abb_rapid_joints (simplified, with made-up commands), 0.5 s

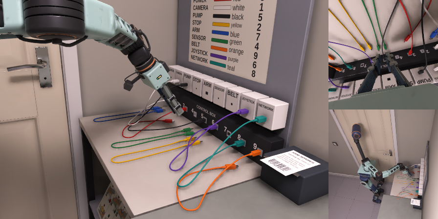R joints 46 83 78 103 -119 60 68, 682 35 99, 57 1 -82, -2 100 0, 18. Torso joints 395. Base. Camera 249 -744 405, 42 84 -33, 90 -44 1
MoveAbsJ [45.8,83.2,78.1,103.4,-119.1,59.8,67.9], v10, fine, tool0;
g_MoveTo 18.0;
Set_torso [394.9];
Set_base [0.0,0.0,0.0];

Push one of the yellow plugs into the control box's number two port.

MoveAbsJ [51.7,87.0,74.2,102.5,-122.3,53.6,63.5], v150, fine, tool0;
